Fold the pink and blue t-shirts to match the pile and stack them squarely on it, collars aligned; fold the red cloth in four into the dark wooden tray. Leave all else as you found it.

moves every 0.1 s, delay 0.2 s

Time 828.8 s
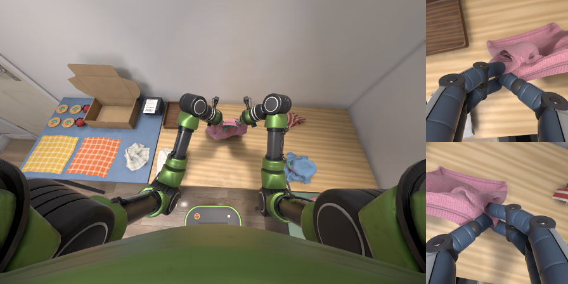C563 R538661363500589546594484530000t500488645i512499644m488499646e554652266 L498661362499589546594516471000t500510643i512501644m488500645e454651270 E500563

R499473525507494496500 L500473525507506503500
R499473525507494496500 L500473525507506504500
R500473526507494495500 L499473525507506504500
R500473526507494495500 L499473525507506505500
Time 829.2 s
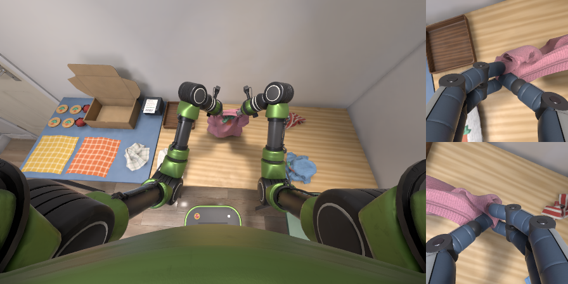C563 R538652371500585553591479534000t500488645i512499644m488500646e554650275 L498652371499585553592521467000t500510643i512501644m488500645e456648278 E500563

R500473526508494495500 L499473526508506505500
R499474526508494495500 L499474526508506505500
R499474526508494495500 L499474527508506505500
R499474527508494495500 L500474527507506505500
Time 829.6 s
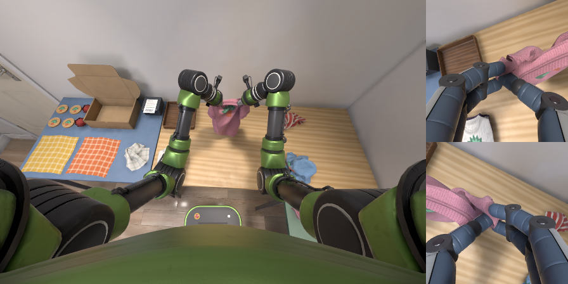C563 R538644380501581559588471538000t500488645i512499644m488500646e554647284 L497644379499581559588529463000t500510643i512501644m488500645e459644286 E500563

R500474527507494495500 L500474527507506505500
R500474528507494495500 L500475528507506505500
R500476527507494495500 L499476527508506504500
R500479523507494496500 L499479524507505504500
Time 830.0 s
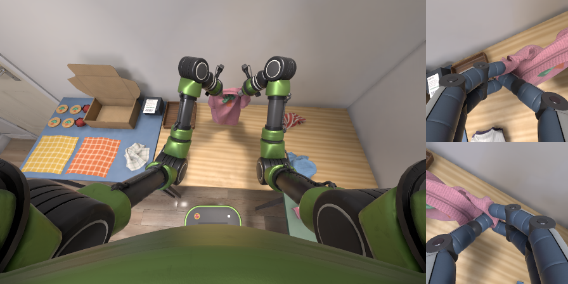C563 R538636389501576565583463541000t500488645i512499644m488500646e553642292 L497636389498576565584537460000t500510643i512501644m488500645e461640293 E500563

R499483518506495497500 L499483518506504503500
R499489511 L499489511
hold
hold
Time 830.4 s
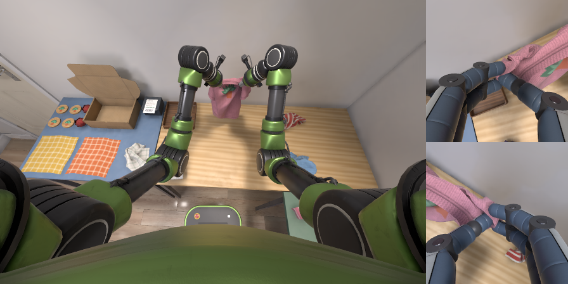C563 R538629397500571571579457544000t500488645i512499644m488500646e553638298 L497629396499571571580543458000t500510643i512501644m488500645e462635299 E500563

hold
hold
hold
hold
